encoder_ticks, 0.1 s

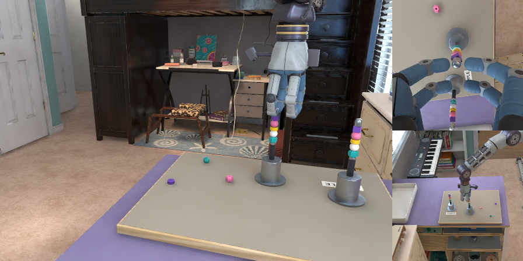R joints 0 69 49 0 61 -51, 952 -4 168, 0 0 -100, 64 77 0, 18, tips 18 -17 130, 18 17 130, -18 17 130, -18 -16 130. Torso joints 551. Base. Camera 631 -570 334, 22 93 -30, 97 -23 0
2051,2836,2611,2046,2745,1473,18,18,-17,130,18,17,130,-18,17,130,-18,-16,130,551,0,0,2048

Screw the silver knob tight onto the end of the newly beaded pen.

2043,2843,2596,2047,2752,1139,18,18,-18,130,18,17,131,-18,16,130,-18,-16,130,551,0,0,2048
